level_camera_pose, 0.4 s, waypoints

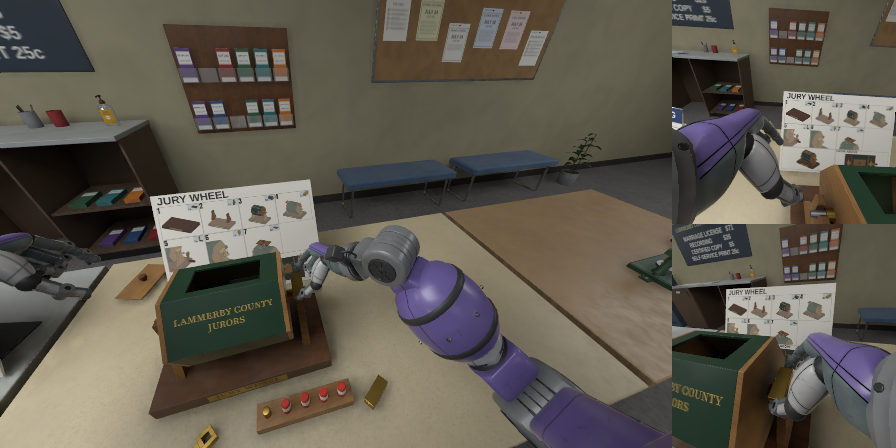R -77 372 315, -60 78 -16, -28 -1 96, 30, tips 16 18 124, 14 80 124, 6 45 63, -10 43 56. L -401 275 254, 49 81 33, 54 2 -84, 47, tips 15 -4 124, 15 -89 125, 6 -43 74, -10 -40 66. Base. Head -15 35. Camera 1348, 0 57 82, 100 0 0
R481593329440578484472499596030t500500500i500500500m500500500r500500500 L400569313549581533554502416047t500500500i500500500m500500500r500500500 B500500500 E500500

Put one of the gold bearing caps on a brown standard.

R481597329440578483472499596008t504546481i508448479 L400569314549581533554501416047m500499500
